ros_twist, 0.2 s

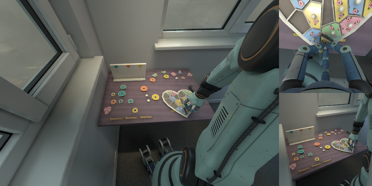R 223 -249 58, 0 -1 -100, -64 -77 0, 7, tips 0 -11 146, 10 5 146, -11 6 146. Base. Camera 53 184 632, 57 -21 -79, -35 -94 0

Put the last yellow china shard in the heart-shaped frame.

twist: {linear: {x: 0.002, y: -0.002, z: -0.038}, angular: {x: 0.00, y: 0.00, z: 0.00}}
gripper: {position: 0.000}
thumb: {thumb_x: 0.000, thumb_y: 0.000, thumb_z: 0.000}
index: {index_x: 0.000, index_y: 0.000, index_z: 0.000}
middle: {middle_x: 0.000, middle_y: 0.000, middle_z: 0.000}
cmd_vel: {linear: {x: 0.000, y: 0.000}, angular: {z: 0.00}}
